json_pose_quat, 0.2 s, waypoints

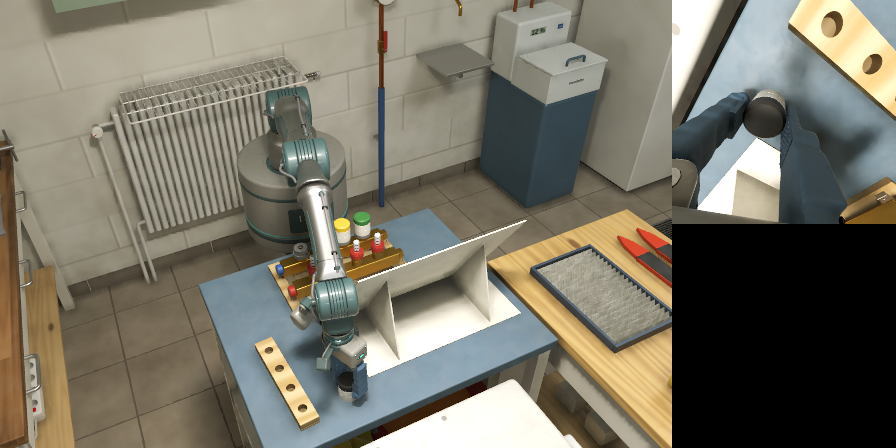R 784 -171 893, 0 0 -100, -92 -40 0, 43. Base. Camera 1544 -451 1973, -73 28 -63, 39 92 -5
{"arm": {"position": [0.784, -0.171, 0.893], "rotation": [0.001, 0.837, -0.548, -0.001], "gripper": 0.043}, "base": [0.000, 0.000, 0.000]}

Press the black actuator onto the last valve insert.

{"arm": {"gripper": 0.033}}
